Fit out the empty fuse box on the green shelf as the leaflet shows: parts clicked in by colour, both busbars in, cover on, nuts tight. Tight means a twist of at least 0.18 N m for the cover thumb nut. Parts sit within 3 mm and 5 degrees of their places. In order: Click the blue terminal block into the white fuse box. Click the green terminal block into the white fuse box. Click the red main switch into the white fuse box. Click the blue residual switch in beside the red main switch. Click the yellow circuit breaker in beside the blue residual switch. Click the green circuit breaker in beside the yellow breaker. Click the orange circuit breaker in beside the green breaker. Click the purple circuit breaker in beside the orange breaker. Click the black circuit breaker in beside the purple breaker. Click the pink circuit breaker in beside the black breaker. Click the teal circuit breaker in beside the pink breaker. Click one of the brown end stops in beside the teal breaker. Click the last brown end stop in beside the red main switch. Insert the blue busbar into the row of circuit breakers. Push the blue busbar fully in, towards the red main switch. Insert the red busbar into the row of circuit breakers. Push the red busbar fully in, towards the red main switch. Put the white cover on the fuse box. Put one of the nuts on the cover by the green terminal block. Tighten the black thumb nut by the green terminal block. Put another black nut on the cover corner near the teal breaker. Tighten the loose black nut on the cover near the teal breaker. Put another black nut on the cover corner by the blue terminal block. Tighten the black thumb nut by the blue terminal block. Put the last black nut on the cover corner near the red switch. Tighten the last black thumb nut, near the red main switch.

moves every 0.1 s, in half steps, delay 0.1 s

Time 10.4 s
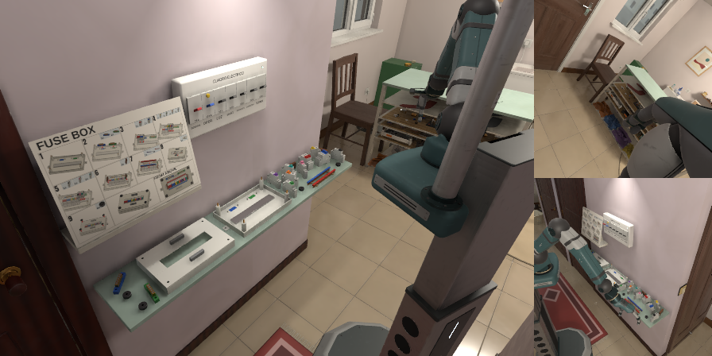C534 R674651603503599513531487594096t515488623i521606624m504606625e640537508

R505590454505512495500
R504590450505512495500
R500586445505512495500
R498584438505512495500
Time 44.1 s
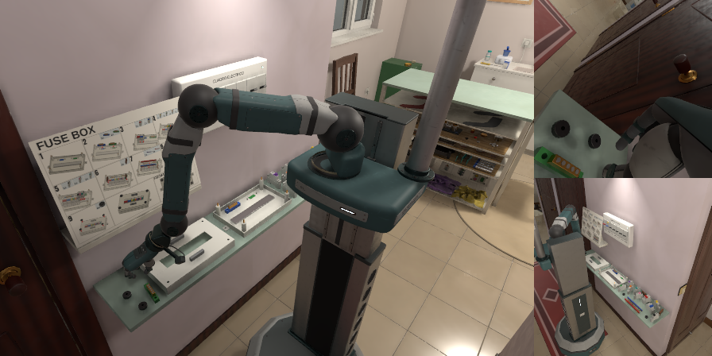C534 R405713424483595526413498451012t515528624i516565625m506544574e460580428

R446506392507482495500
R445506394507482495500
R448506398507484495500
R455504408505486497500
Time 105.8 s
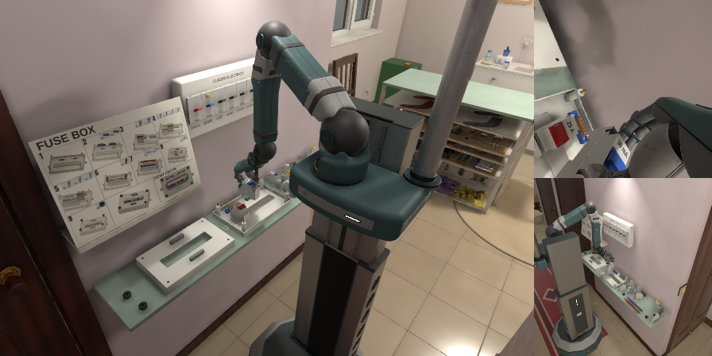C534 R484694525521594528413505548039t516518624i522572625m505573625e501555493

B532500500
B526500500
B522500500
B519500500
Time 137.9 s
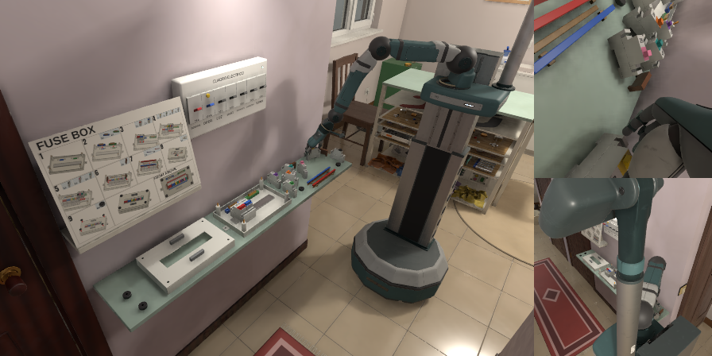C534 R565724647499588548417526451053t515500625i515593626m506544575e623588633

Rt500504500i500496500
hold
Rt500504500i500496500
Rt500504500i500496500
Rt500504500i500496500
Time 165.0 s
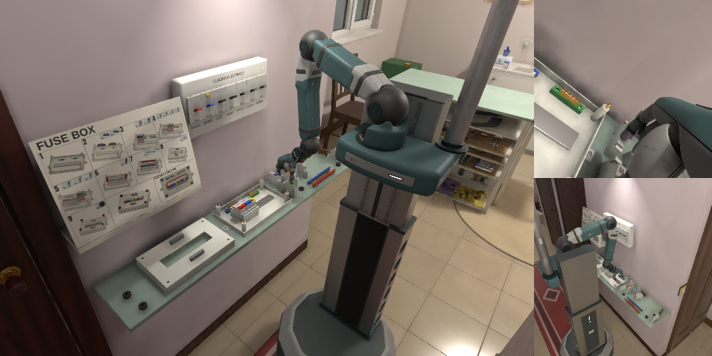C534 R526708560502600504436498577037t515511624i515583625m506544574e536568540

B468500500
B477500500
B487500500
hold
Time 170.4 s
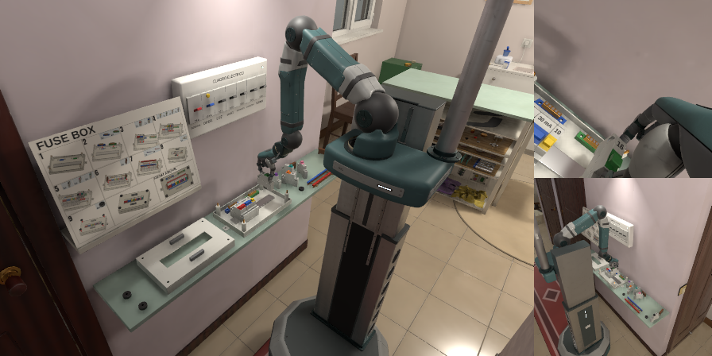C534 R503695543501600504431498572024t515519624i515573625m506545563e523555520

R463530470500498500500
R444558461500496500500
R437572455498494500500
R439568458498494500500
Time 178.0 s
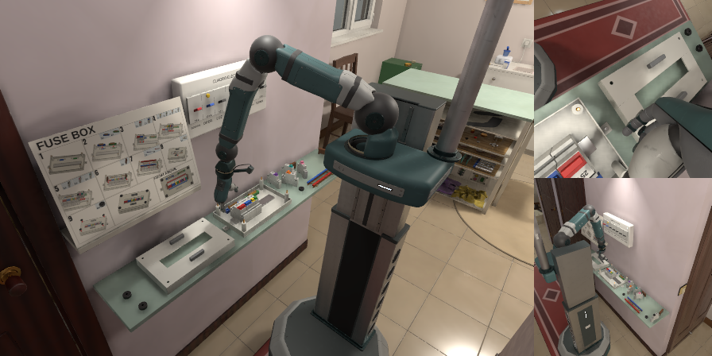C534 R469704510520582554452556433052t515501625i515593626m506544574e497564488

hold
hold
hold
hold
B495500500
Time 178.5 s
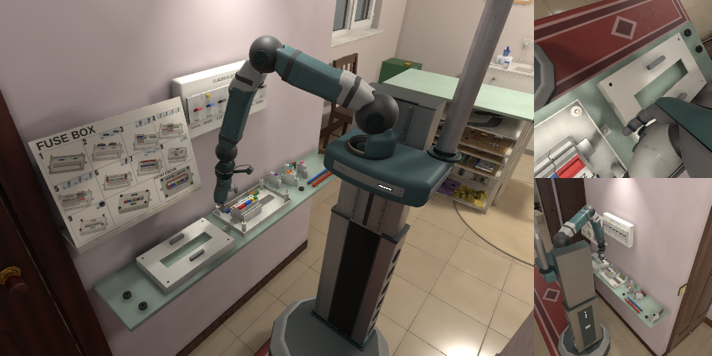C534 R468704509520582554452556433052t515501625i515593626m506544574e497564488

B487500500
B479500500
R497500493502500498500 B472500500
B465500500
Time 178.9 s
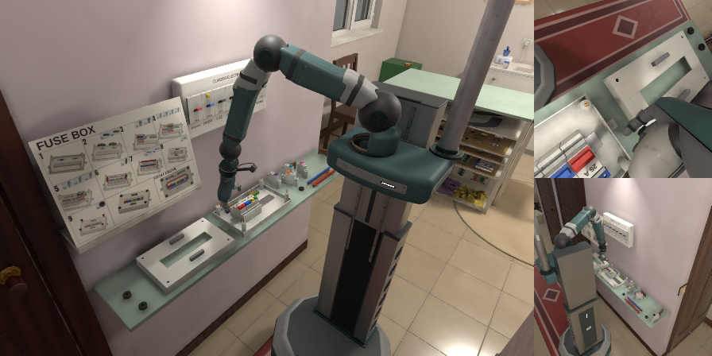C534 R473704514520582554452556433052t515501625i515593626m506544574e500564492

B459500500
B453500500
B446500500
B440500500
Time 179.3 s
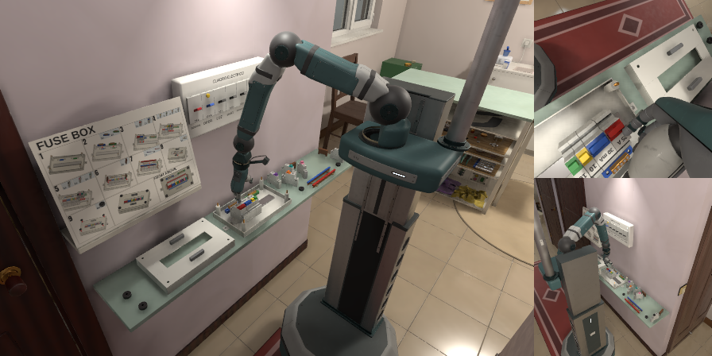C534 R484704527520581554452557433052t515501625i515593626m506544574e511564504

B435500500
B432500500
B429500500
B427500500
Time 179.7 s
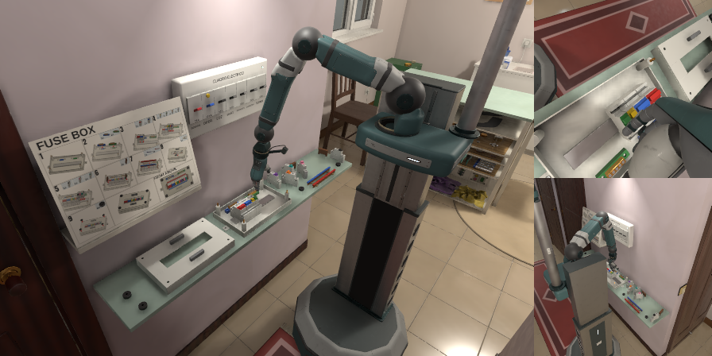C534 R503704548520582554452556433052t515501625i515593626m506544574e529564524

B427500500
B427500500
B427500500
B427500500
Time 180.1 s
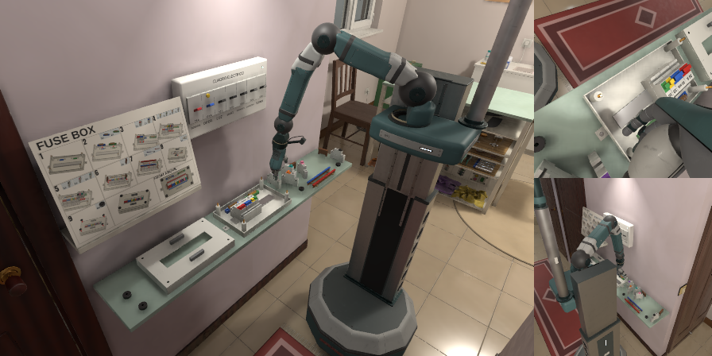C534 R523704571520581555452557433052t515501625i515593626m506544574e550563549

B431500500
B434500500
B438500500
B442500500
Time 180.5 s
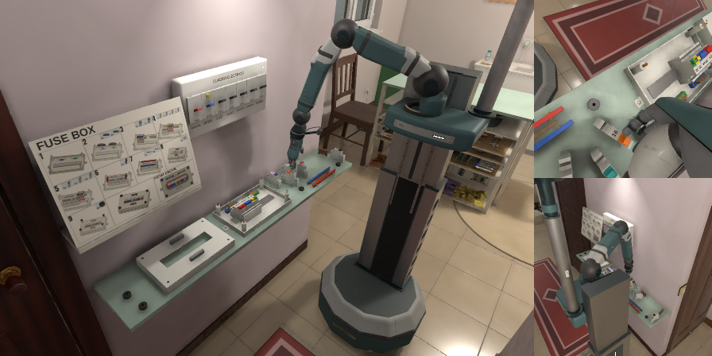C534 R542704593520581556453558434052t515501625i515593626m506544574e570563571

B447500500
B453500500
B460500500
B467500500
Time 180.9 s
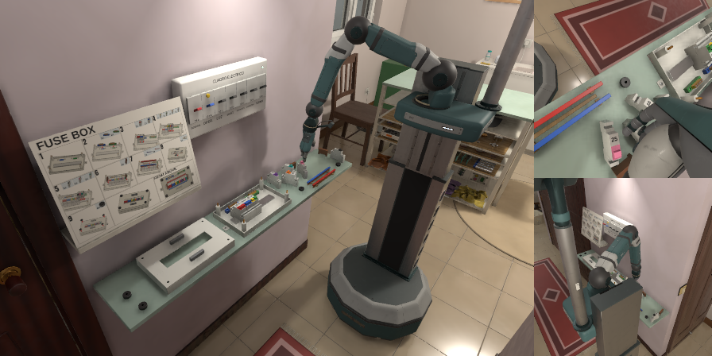C534 R556704609520581555453558434052t515501625i515593626m506544574e585563588

B474500500
B482500500
B490500500
hold
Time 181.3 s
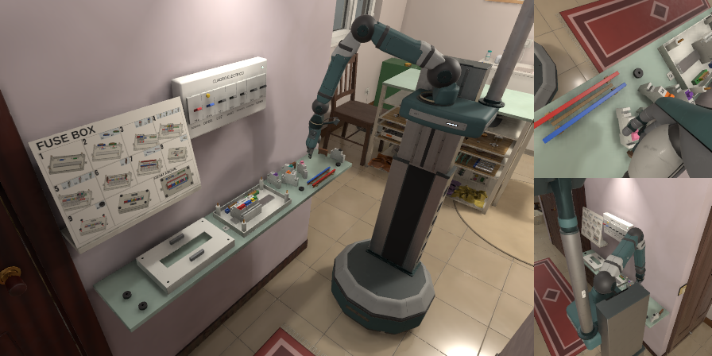C534 R563704616520581555453558433052t515501625i515593626m506544574e592563597

hold
hold
hold
hold
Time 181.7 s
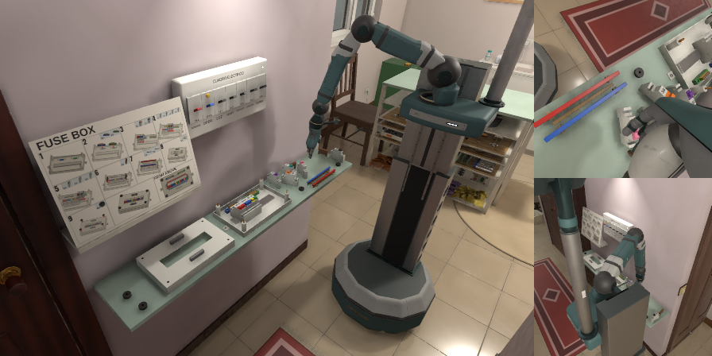C534 R563704616520581556453558434052t515501625i515593626m506544574e593563598

R492502488499484494500
R482504476500466490500
R477506469499454485500
R476506467499450484500
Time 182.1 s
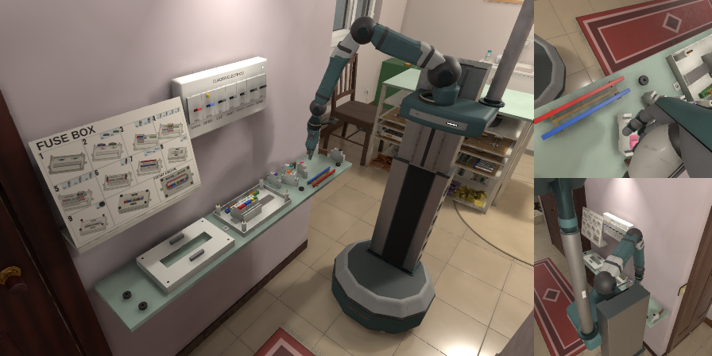C534 R560705613515580558467560427052t515501625i515593626m506544574e592564596

R474504466497448483500
R472504464497446483500
R472504466495446485500
R474506466495448485500
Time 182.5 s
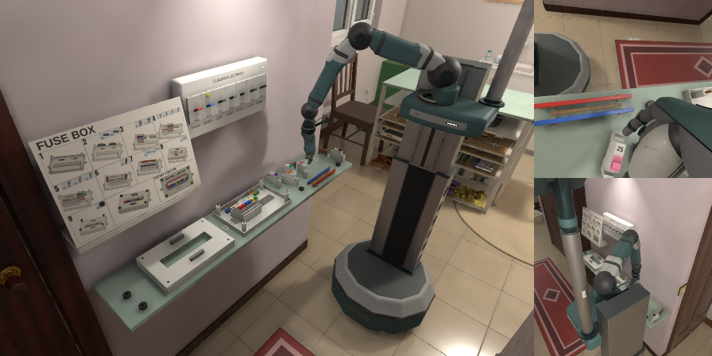C534 R554706606502580559505559420052t515501625i515593626m506544574e589568590

R472506466493448484500
R472506466491448484500
R472504466491448484500
R472506466489448484500
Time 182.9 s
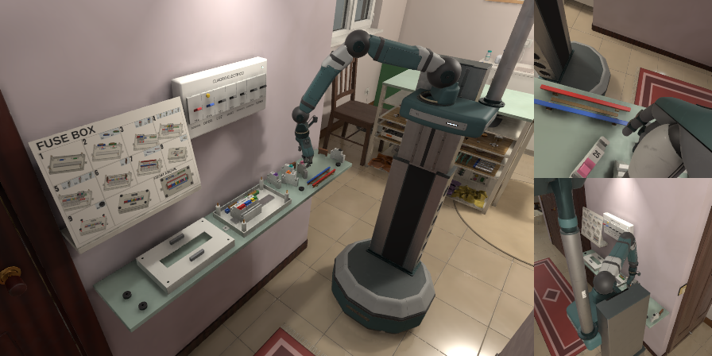C534 R548707599489584553542552426052t515501625i515593626m506544574e586574584

R470504468489448484500
R470506468487448483500
R468506467485450483500
R470506468485452483500
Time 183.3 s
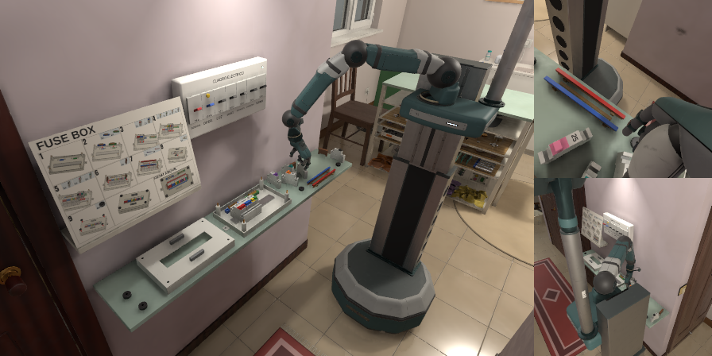C534 R541708591482590539573538444052t515501625i515593626m506544574e584582579

R473504470486458487500
R478504477488466489500
R486502487493480495500
hold
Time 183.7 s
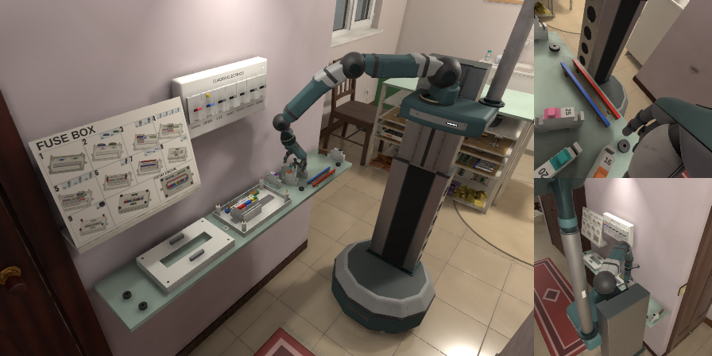C534 R535709585482595524590526464052t515501625i515593626m506544574e583592576

R500500500500500500500
hold
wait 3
R502498502
R503498505
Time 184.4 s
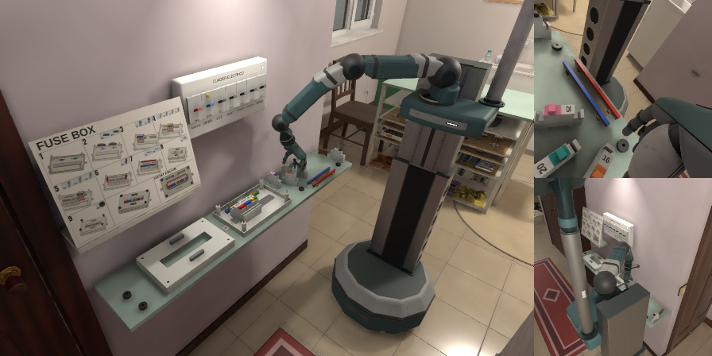C534 R535710585482595524590526465052t515501625i515593626m506544574e582593576

R503498507
R503498507
hold
R500500500500500500500
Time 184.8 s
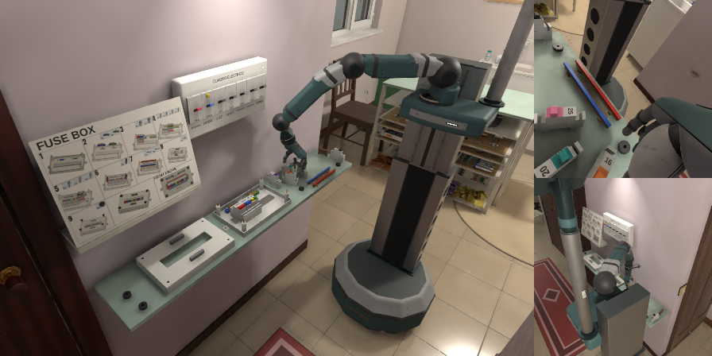C534 R536709586482596524590526464052t515501625i515593626m506544574e583592576

hold
hold
R499524496
R498546491502502498500
R498554489
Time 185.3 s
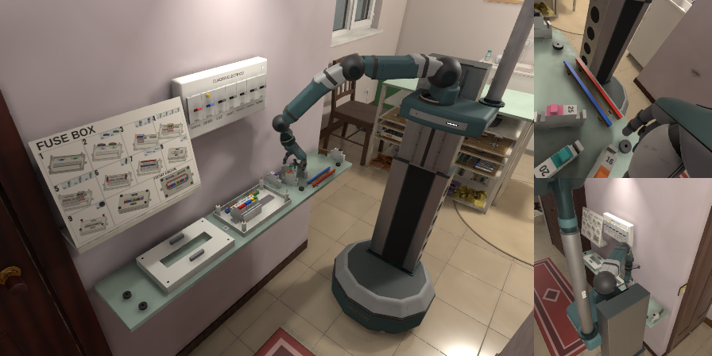C534 R536712586482596524590525464052t515501625i515593626m506544574e582594576

R497548493
R500540498
R502530500
R500518500
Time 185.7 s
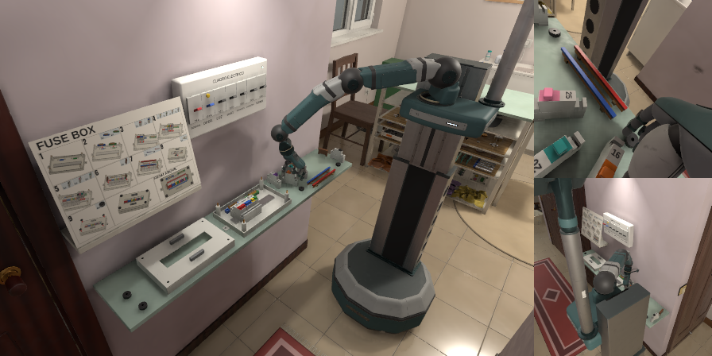C534 R535722585483595525590525464052t515501625i515593626m506544574e583606575

hold
hold
hold
Rt500504500i500496500
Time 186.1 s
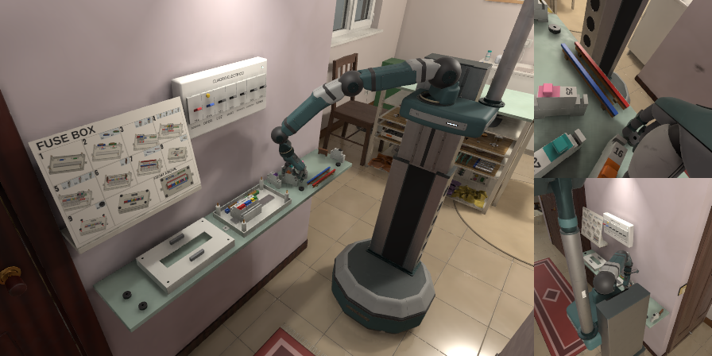C534 R535723585483595525590525464052t515501625i515593626m506544574e584609575

hold
Rt500504500i500496500
Rt500504500i500496500
Rt500504500i500496500
Rt500504500i500496500
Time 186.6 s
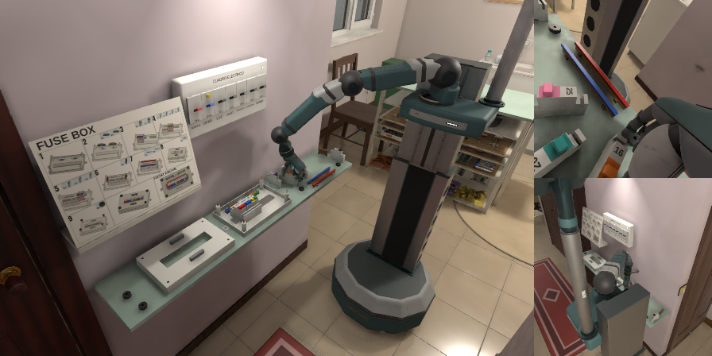C534 R535723585483595525590525464046t515505625i515588626m506544574e584608575

Rt500499500i500495500
Rt501508500i501492500m500500499
Rt501518499i501483499m500500497
Rt502527497i502476497
R500498502500502500500m500500497
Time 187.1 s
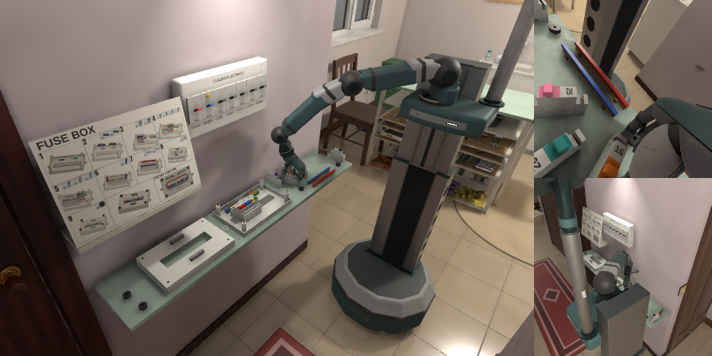C534 R535723585483595525590525464041t515508624i515584626m506544572e584608575

R500494502t501527497i502474496m500500497
R500488502500502500500m500500497
R500482500m500500497
R500474500
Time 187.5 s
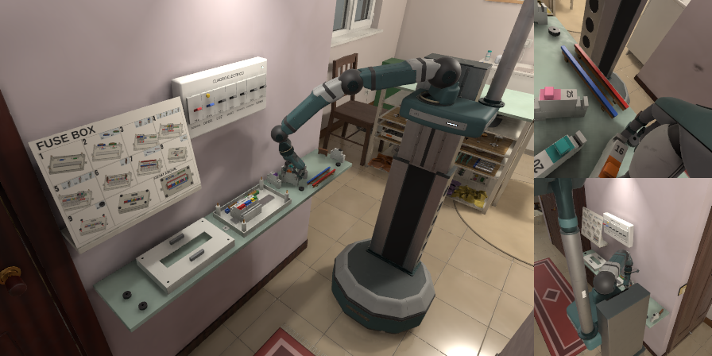C534 R535722585484595525589525463039t515509625i515584626m506544569e583607575

R498464498m500500497
R500468498500500500500
R500482500m500500497
hold
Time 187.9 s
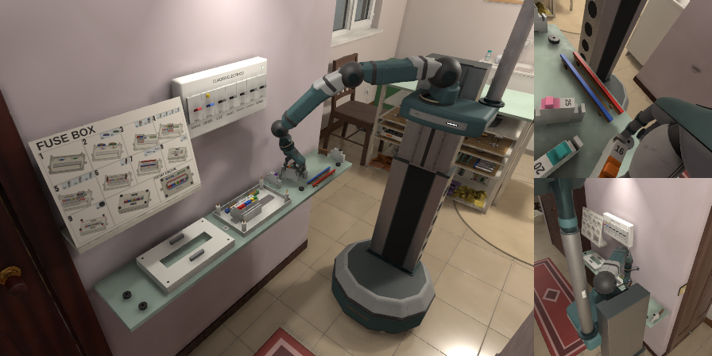C534 R535716585483595525589526463039t514509625i515584626m506544565e583600575

hold
Rt502526496m500501499
R502494498503508505500
R502482498510520510500
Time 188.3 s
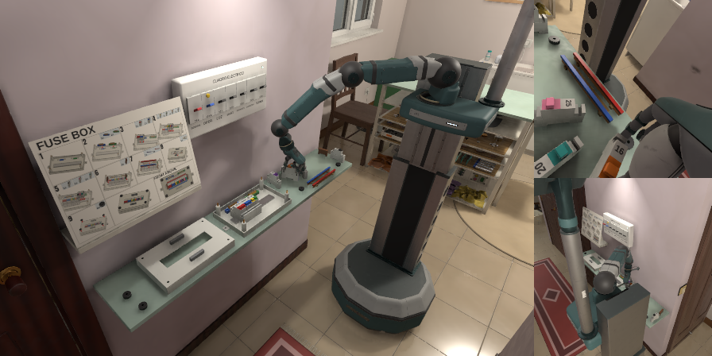C534 R535715585483595526589526462040t514509624i515584626m506544563e583600576

R502468500513534517500
R504462501516542521500
R506462503516548523500
R507466507514552523500
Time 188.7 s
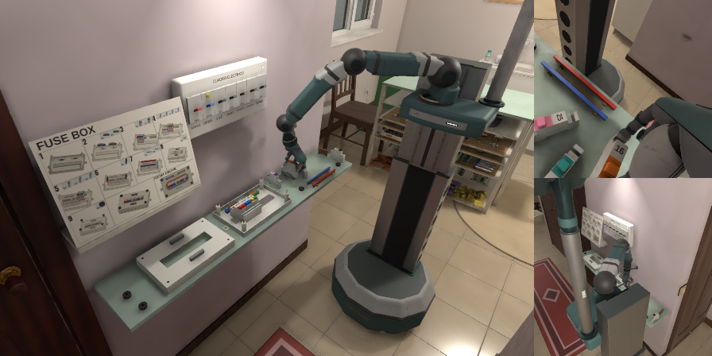C534 R535709585480589540572541445040t515510624i515584626m506545563e583588575

R508472512512552523500
R508478514508552522500
R509482518506552522500
R510486520504552519500
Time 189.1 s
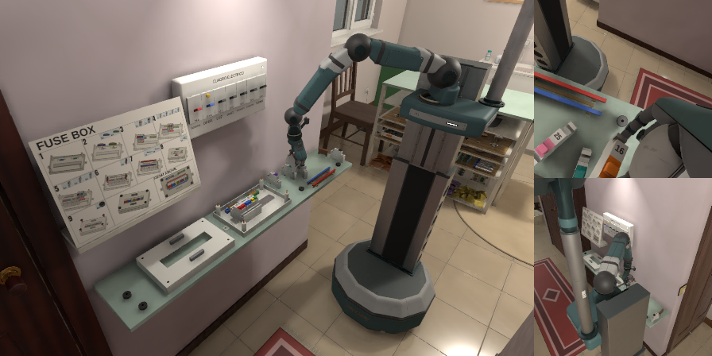C534 R537703588484582554539556427040t515510624i515584626m506545563e585575576

R512488521502554519500
R514492523502554519500
R513494525500554520500
R513494525498554520500
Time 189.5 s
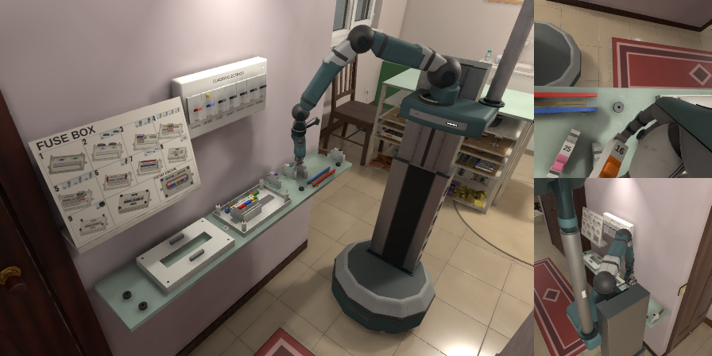C534 R540701593495579561500561420040t515510624i515584626m506545563e587569579

R513494525496554520500
R513494527496552520500
R513494527494550519500
R512494525495548517500
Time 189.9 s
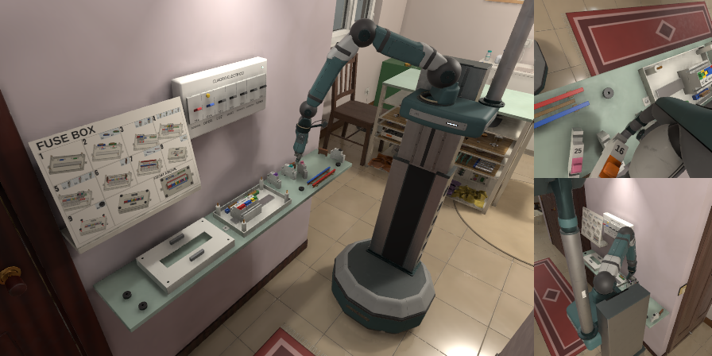C534 R543700599507581558460556427040t515510624i515584626m506545563e589564583

R509496518495536513500
R504498509
R502498502500504502500
hold
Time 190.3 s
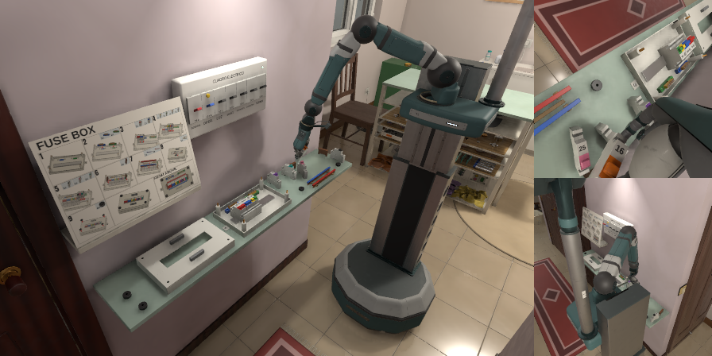C534 R545700602513583554442550436040t515510624i515584626m506545563e590561586

hold
R500500500 B502500500
B509500500
B519500500
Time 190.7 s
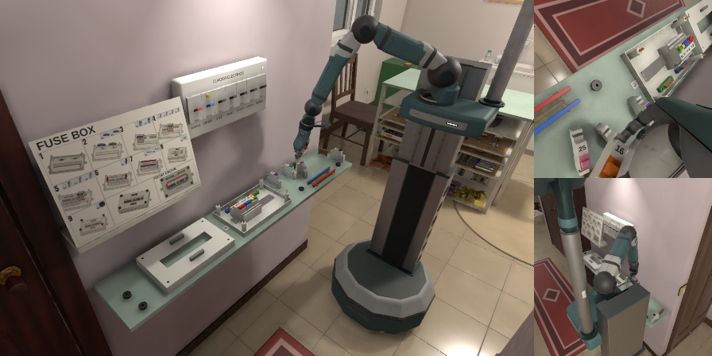C534 R545700601513583554442550436040t515510624i515584626m506545563e590561586

B530500500
B539500500
B547500499
B554500499
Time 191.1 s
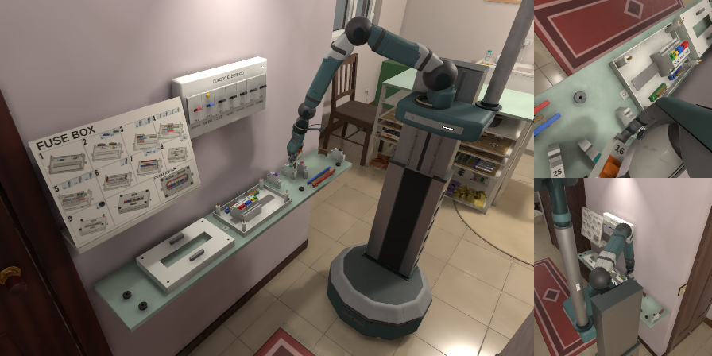C534 R536700591513583554442550436040t515510624i515584626m506545563e583561577

B560500499
B565500500
B569500500
B571500499
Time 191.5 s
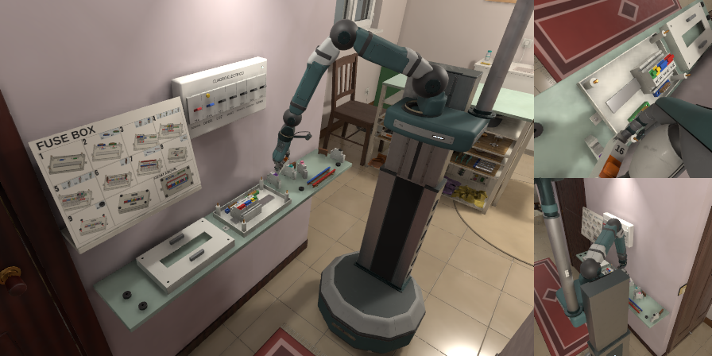C534 R519700572513583554442550436040t515510624i515584626m506545563e566561559

B571500499
B569500499
B565500499
B561500499
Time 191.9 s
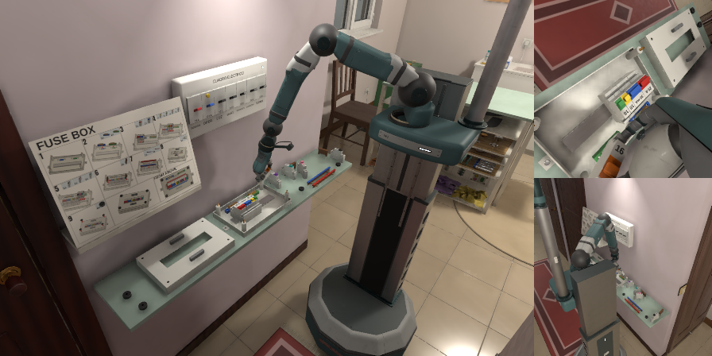C534 R499700550513583554441551437040t515510624i515584626m506545563e547561537

Rt503525497 B555500500
B548500500
B540500500
B532500499
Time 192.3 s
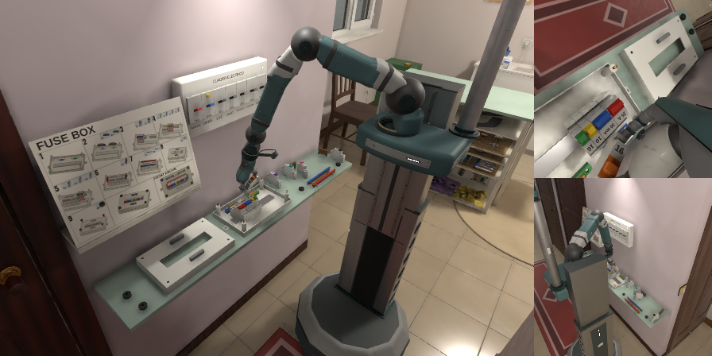C534 R485699535513583554441550436040t516510624i515584626m506545563e531562519

B522500500
B511500500
hold
hold
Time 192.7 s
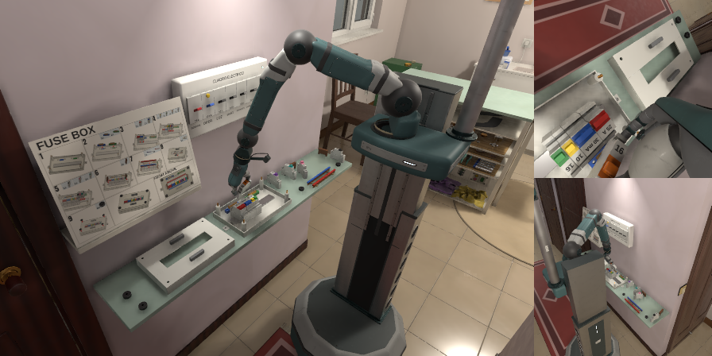C534 R479700528513584553442550436040t516510625i515584626m506545563e524563511

Rt500525496
hold
hold
hold
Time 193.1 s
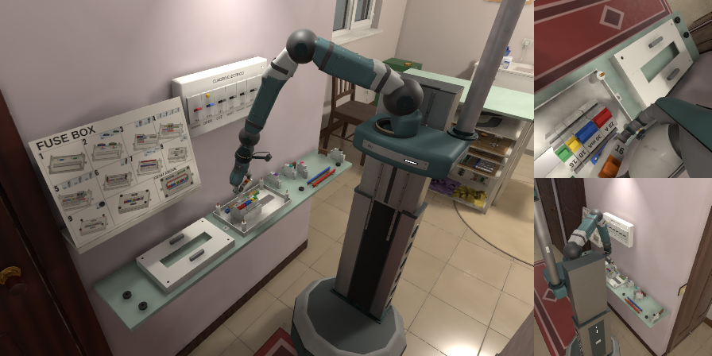C534 R480700529513584553441549436040t515510624i515584626m506545563e524563511

hold
hold
hold
hold
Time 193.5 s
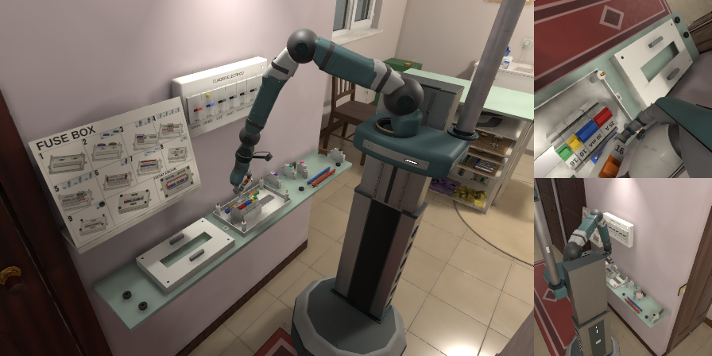C534 R480699530513584553441549436040t515510624i515584626m506545563e524563512

R503502496500518502500
R507502505497538506500
R510504514493550507500
R513504519493556507500
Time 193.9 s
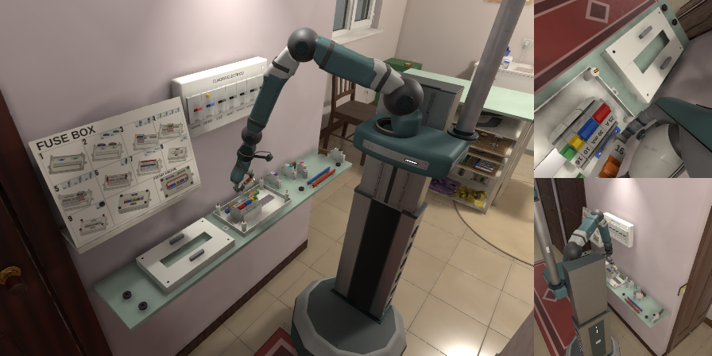C534 R482699532519586547430545445040t515510624i515584626m506545563e524563513

R513504519490560508500
R515504519490562510500
R515506519490560510500
R513506517490558510500
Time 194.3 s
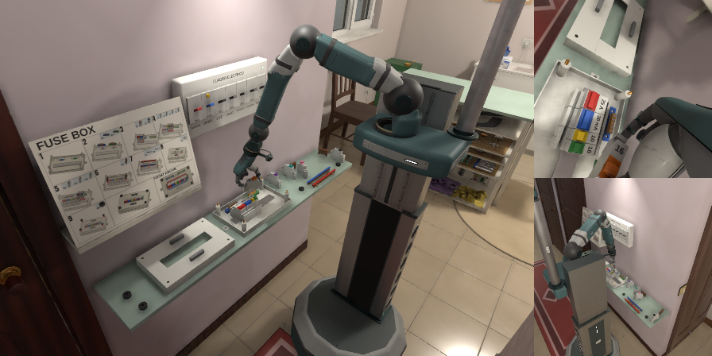C534 R487700539529591528410536477040t515510624i515584626m506545563e526562520

R513510515490560510500
R514514511490560510500
R513520505488558510500
R510524500488558512500
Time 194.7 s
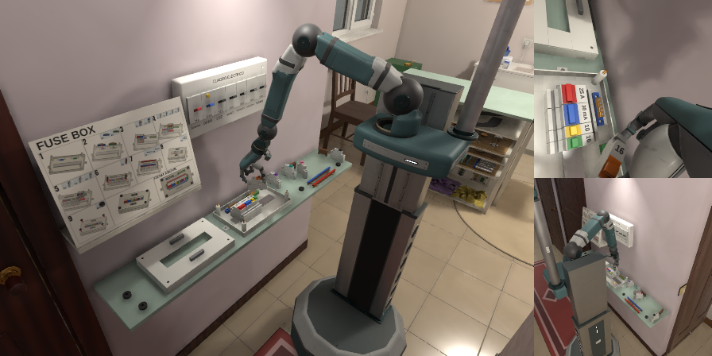C534 R492702545529596505405528514040t515510624i515584626m506545563e529562526

R507534493487558514500
R503540486487556514500
R496542477486552511500
R492542470488546512500
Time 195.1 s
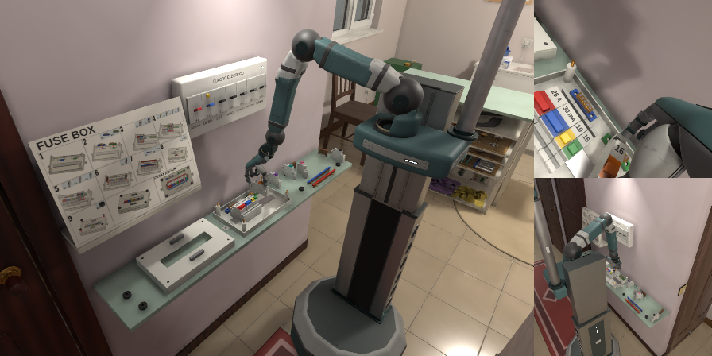C534 R494709546516597484416523549040t515510624i515584626m506545563e529567531

R488538467490536510500
R488528469495526507500
R487516473497514504500
hold
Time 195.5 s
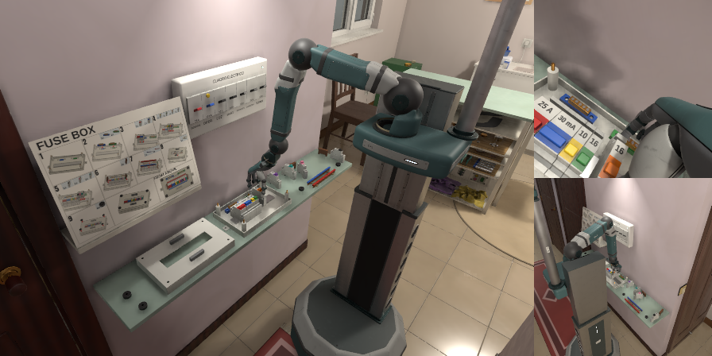C534 R494716544504596473427522565040t515510624i515584626m506545563e527574532

hold
hold
R485508473
R482514468
R482518468
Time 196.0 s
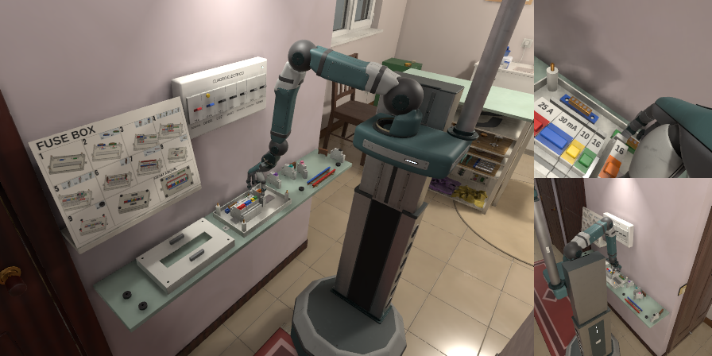C534 R493717543504596472428522566040t515510624i515584626m506545563e527575532

R485516471500502498500
R487514473
R487512475
R488514477
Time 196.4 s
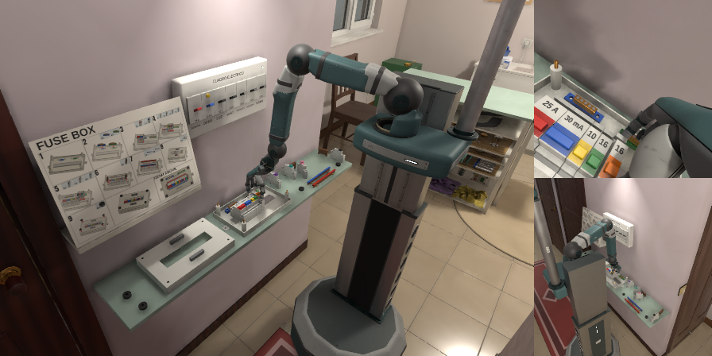C534 R492720542504596471428523566040t515510624i515584626m506545563e526578531

R488516477
R490520478
R490522478
R490524478
